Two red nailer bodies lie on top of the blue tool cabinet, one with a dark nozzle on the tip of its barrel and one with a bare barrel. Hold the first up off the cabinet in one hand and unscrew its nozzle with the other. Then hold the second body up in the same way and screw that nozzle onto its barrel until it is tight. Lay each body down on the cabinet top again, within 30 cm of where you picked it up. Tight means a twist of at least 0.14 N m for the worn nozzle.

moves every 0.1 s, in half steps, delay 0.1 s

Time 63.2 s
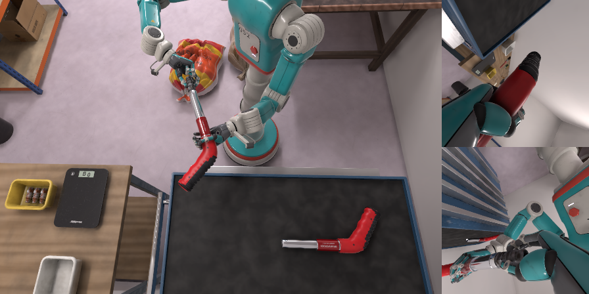C570 R472647350530500405569569522012t510521583i516541582m504544583r493528537l486527534e444633432 L481640304443424467569435532000t509472578i511464579m502465579r492462580l480462571e539682360

R503498501468500601500
R503498501467500599500t497518493
R504500503469498598500
R504500503471498595500
R503498501475500575500t500510497i499497499m500493497 L502498499
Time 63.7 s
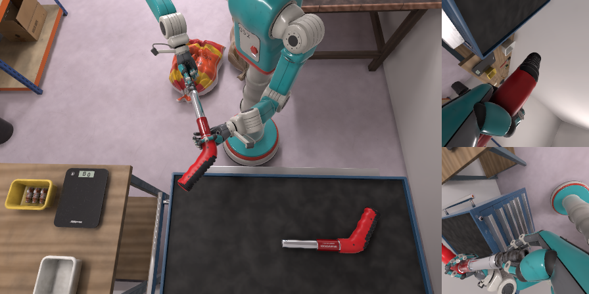C570 R472647350531501405495600499012t508521582i516540582m504545584r493528537l486527534e445622433 L481640304443424467569435532000t509472578i511464579m502465579r492462580l480462571e539682360

R501496502485502541500t502501500i500500501m500499500
Rt502498500i500502500m500501500
Rt501496500i500504500m500503500
Rt500490499i500509499m500508499r500500501l500500501
Ri500511500r500499503
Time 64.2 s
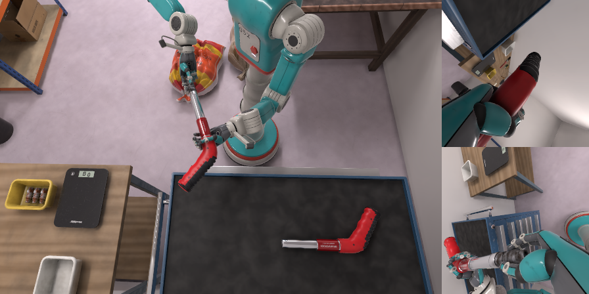C570 R472647350530500405469595491018t509518583i516544583m504548584r493528537l486527534e445622431 L481640304443424467569435532000t509472578i511464579m502465579r492462580l480462571e539682359

Rt501494500i500507500m500503499r500499502l500499504
Rt501498500i500501500m500499499r500499504l500499502
R503500501505500484500t501500500e502490499
R503502501517500449500l500500501
R503500501527500420500m500499500r500500502l501500502e500500504
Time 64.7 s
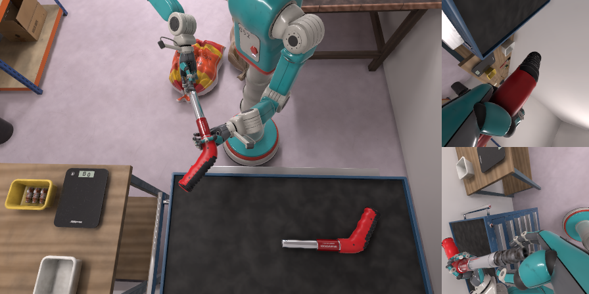C570 R472647350530501405478597494031t510510582i516551582m504552582r493527542l485526537e445622432 L481640304443424467569435532000t509472578i511464579m502465579r492462580l480462571e539682359

R501496502530502404500
R503496501530502398500
R504498503532500394500
R504498504533498392500
R506498504533498392500
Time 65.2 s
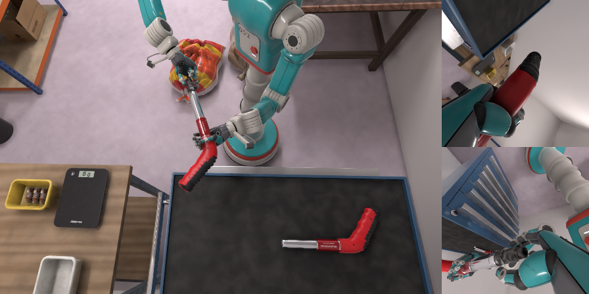C570 R471647350530501405569569522031t510511582i516551582m504551583r493527543l486526539e444632432 L481640304443424467569435532000t509472578i511464579m502465579r492462580l480462571e539682359

R505498502533500392500
R504498503534500394500
R504498503534500394500
R503498501534500394500
R503498501534500394500
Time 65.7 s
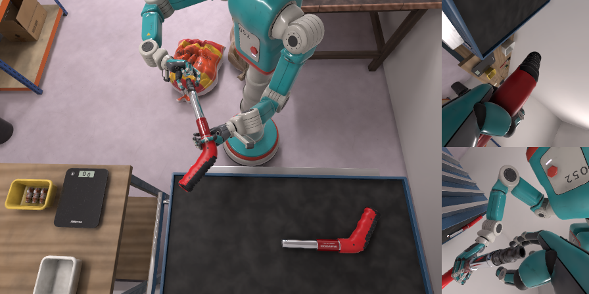C570 R472647350530500405594484530031t510511582i516551582m504551583r493527543l486526539e446644430 L481640304443424467569435532000t509472578i511464579m502465579r492462580l480462571e539682359

R504498503534500394500
R504498503534500394500
R504498503532500394500
R501500502532500394500e528546515
R501500502534500394500
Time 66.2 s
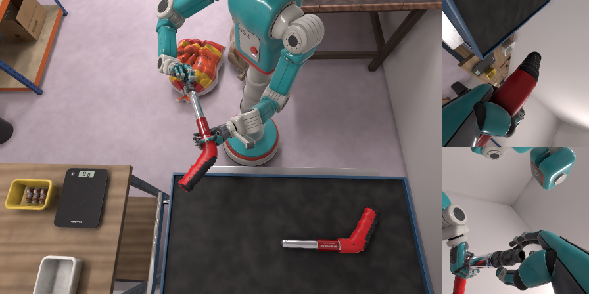C570 R472647350530500405527404509031t510511582i516551582m504551583r493527543l486526539e453660433 L481640304443424467569435532000t509472578i511464579m502465579r492462580l480462571e539682359

R503498501533500396500
R504498503530500404500e547556517
R503500501528502412500e559560511
R501500502526502422500e575564503
R504496503519498435500e547538499
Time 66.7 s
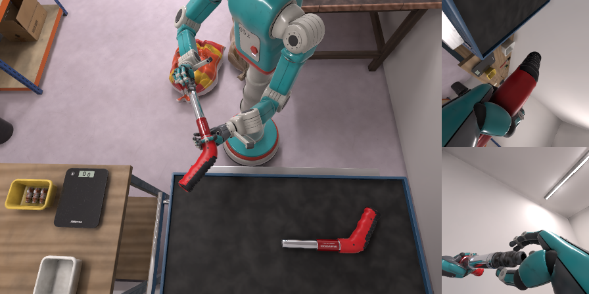C570 R471647350529501404446418483031t510511582i516551582m504551583r493527543l486526539e467675437 L481640304443424467569435532000t509472578i511464579m502465579r492462580l480462571e539682359

R504496504515498445500
R501500502517500449500e465474497
R498500501519500444500
R499498503526500422500
R504500503528500417500
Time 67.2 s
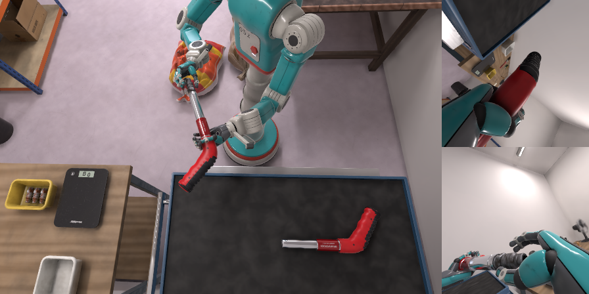C570 R471647350530499405415455473031t510511582i516551582m504551583r493527543l486526539e464673437 L481640304443424467569435532000t509472578i511464579m502465579r492462580l480462571e539682359

R505504502520500445500
hold
hold
R496496500 L496494502
R491494500 L492490502
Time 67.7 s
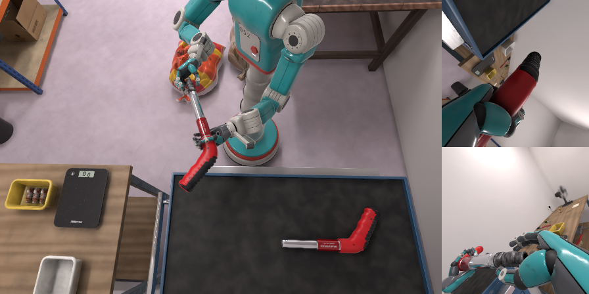C570 R472647350530500405405488470031t510511582i516551582m504551583r493527543l486526539e461671434 L481640304443424467569435532000t509472578i511464579m502465579r492462580l480462571e539682359

R494494501 L494492501
R498496501
hold
hold
R506500504
R510500506t500505500i500496500m500495500
